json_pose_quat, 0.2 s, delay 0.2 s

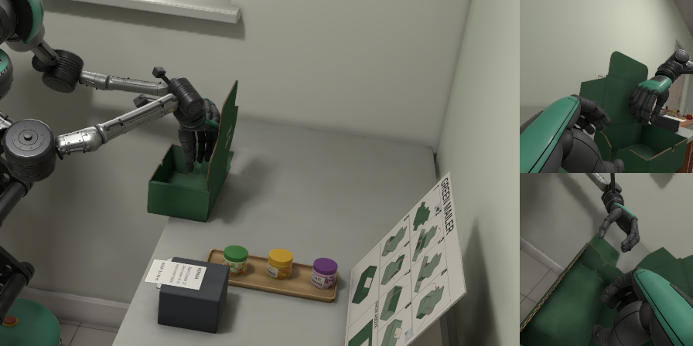R 581 -30 107, 10 -1 -99, 4 100 0, 32, tips 15 23 124, 21 70 126, 4 71 125, -13 71 121, -28 73 109. L 550 160 96, 4 -92 -40, -80 21 -56, 52, tips 15 -14 124, 21 -80 125, 4 -80 125, -13 -81 121, -27 -83 109. Base. Camera 841 -1755 975, -6 89 -45, 99 12 11
{"right": {"position": [0.581, -0.030, 0.107], "rotation": [0.052, 0.022, 0.998, -0.002], "gripper": 0.032, "thumb": [0.015, 0.023, 0.124], "index": [0.021, 0.070, 0.126], "middle": [0.004, 0.071, 0.125], "ring": [-0.013, 0.071, 0.121], "little": [-0.028, 0.073, 0.109]}, "left": {"position": [0.550, 0.160, 0.096], "rotation": [0.231, 0.385, -0.742, 0.498], "gripper": 0.052, "thumb": [0.015, -0.014, 0.124], "index": [0.021, -0.080, 0.125], "middle": [0.004, -0.080, 0.125], "ring": [-0.013, -0.081, 0.121], "little": [-0.027, -0.083, 0.109]}, "base": [0.000, 0.000, 0.000]}

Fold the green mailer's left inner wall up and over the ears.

{"right": {"position": [0.584, -0.033, 0.068], "rotation": [0.079, 0.021, 0.997, -0.001], "gripper": 0.044, "thumb": [0.015, 0.017, 0.124], "index": [0.021, 0.078, 0.125], "middle": [0.004, 0.077, 0.125], "ring": [-0.013, 0.078, 0.121], "little": [-0.028, 0.080, 0.109]}, "left": {"position": [0.538, 0.201, 0.080], "rotation": [0.110, 0.348, -0.810, 0.459], "ring": [-0.012, -0.081, 0.122], "little": [-0.028, -0.083, 0.109]}}
